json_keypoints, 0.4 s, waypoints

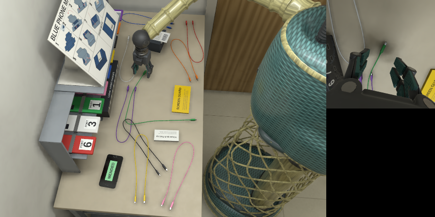R 754 89 55, -1 6 -100, -96 -26 0, 66. Base. Camera 56 899 1396, 30 -43 -85, -82 -57 0
{"arm": {"points": [755.6, 82.3, 175.1, 795.7, 100.6, 55.5, 712.4, 77.8, 55.2]}, "base": [0.0, 0.0, 0.000]}

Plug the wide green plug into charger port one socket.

{"arm": {"points": [752.8, 90.5, 175.9, 794.9, 102.7, 56.1, 711.6, 80.1, 55.6]}, "base": [0.0, 0.0, -0.001]}
